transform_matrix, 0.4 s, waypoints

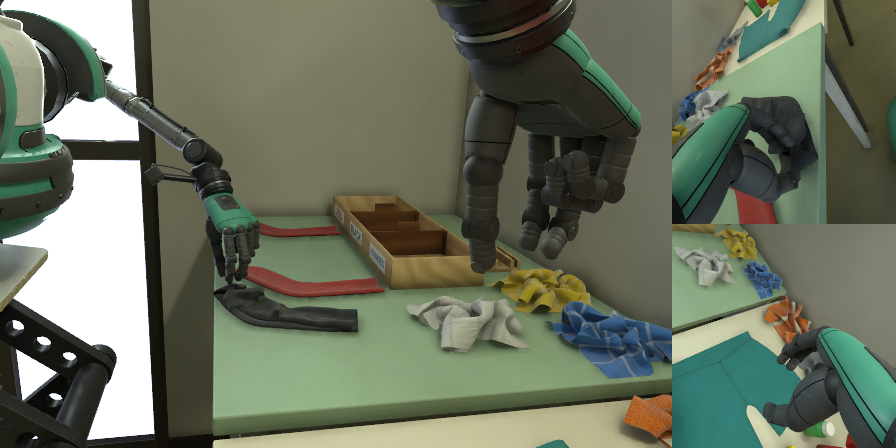R 503 -380 278, -1 1 -100, 89 45 0, 49, tips 15 15 125, 23 79 126, 6 79 126, -10 40 66, -22 39 59. L 331 217 43, 4 -8 -100, -44 89 -9, 26, tips 15 -27 124, 24 -68 125, 6 -68 125, -10 -40 66, -21 -39 59. Base. Camera 312 -685 377, 22 94 -26, 98 -21 4
right matrix: -0.447 0.894 -0.006 0.503 0.894 0.447 0.006 -0.380 0.008 -0.003 -1.000 0.278; gripper: 0.049; thumb: 0.015 0.015 0.125; index: 0.023 0.079 0.126; middle: 0.006 0.079 0.126; ring: -0.010 0.040 0.066; little: -0.022 0.039 0.059
left matrix: -0.896 -0.443 0.036 0.331 -0.445 0.892 -0.084 0.217 0.005 -0.092 -0.996 0.043; gripper: 0.026; thumb: 0.015 -0.027 0.124; index: 0.024 -0.068 0.125; middle: 0.006 -0.068 0.125; ring: -0.010 -0.040 0.066; little: -0.021 -0.039 0.059
base: 0.000 0.000 0.000

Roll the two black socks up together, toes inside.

right matrix: -0.447 0.894 -0.006 0.503 0.894 0.447 0.006 -0.380 0.008 -0.002 -1.000 0.278; middle: 0.006 0.079 0.125; little: -0.021 0.038 0.059
left matrix: -0.895 -0.444 0.030 0.331 -0.445 0.893 -0.072 0.219 0.006 -0.078 -0.997 0.023; gripper: 0.007; thumb: 0.016 -0.036 0.122; index: 0.023 -0.062 0.124; middle: 0.006 -0.062 0.124; ring: -0.010 -0.040 0.065
